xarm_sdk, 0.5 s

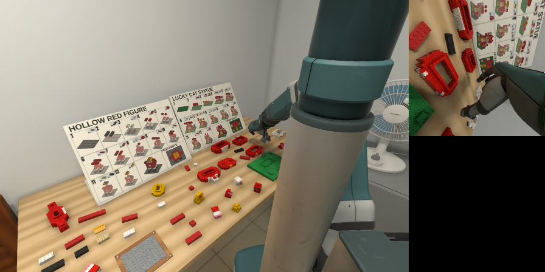R 676 18 64, 41 -46 -79, 73 68 -2, 52, tips 15 1 125, 15 92 126, 6 44 74. Base. Camera -198 259 533, 88 4 -47, 3 -100 -3
arm.set_servo_cartesian([676.0, 18.0, 64.1, -178.5, 37.7, 134.0])
arm.set_gripper_position(456)
arm.move_thumb(15.0, 1.5, 124.6)
arm.move_index(15.1, 92.3, 125.5)
arm.move_middle(6.2, 43.7, 74.2)
base.move(0.0, 0.0, 0.0)

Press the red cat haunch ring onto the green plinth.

arm.set_servo_cartesian([621.5, 54.6, 46.3, -173.9, 34.2, 140.4])
arm.move_thumb(15.0, 1.0, 124.6)
arm.move_index(15.2, 92.5, 125.5)
arm.move_middle(6.2, 43.6, 73.8)
